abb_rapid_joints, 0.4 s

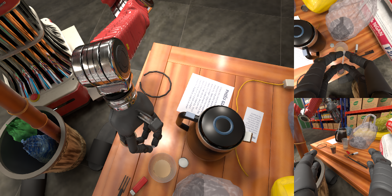R joints 50 26 -10 69 106 -81 3, 652 -185 262, 16 96 -21, 98 -17 -3, 126, tips 18 -74 147, 18 74 147, -18 74 147, -18 -74 147. L joints 65 33 -28 107 34 -99 140, 694 270 337, 44 2 -90, 29 -95 12, 1, tips 18 10 146, 18 -6 146, -18 -5 146, -18 6 146. Torso joints 61. Camera 783 260 802, -37 13 -92, 49 87 -7
T_ROB_R: MoveAbsJ [50.0,26.4,-10.1,69.4,106.0,-81.1,2.5], vmax, fine, tool0;
T_ROB_R: g_MoveTo 126.1;
T_ROB_R: Set_thumb [18.4,-73.8,146.7];
T_ROB_R: Set_index [18.4,73.6,146.7];
T_ROB_R: Set_middle [-18.4,73.6,146.7];
T_ROB_R: Set_ring [-18.4,-73.6,146.7];
T_ROB_L: MoveAbsJ [64.7,33.5,-27.9,106.7,33.5,-99.1,140.3], vmax, fine, tool0;
T_ROB_L: g_MoveTo 0.6;
T_ROB_L: Set_thumb [18.4,10.4,146.4];
T_ROB_L: Set_index [18.4,-6.2,146.2];
T_ROB_L: Set_middle [-18.4,-5.4,146.0];
T_ROB_L: Set_ring [-18.4,5.8,145.8];
Set_torso [61.1];

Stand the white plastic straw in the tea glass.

T_ROB_R: MoveAbsJ [50.0,26.4,-10.0,69.6,106.0,-81.0,2.7], vmax, fine, tool0;
T_ROB_L: MoveAbsJ [56.8,34.4,-29.4,112.8,29.7,-96.5,142.6], vmax, fine, tool0;
T_ROB_L: g_MoveTo 0.0;
T_ROB_L: Set_thumb [18.4,1.9,143.0];
T_ROB_L: Set_index [18.4,6.3,140.3];
T_ROB_L: Set_middle [-18.4,6.5,140.2];
T_ROB_L: Set_ring [-18.4,-6.3,140.1];
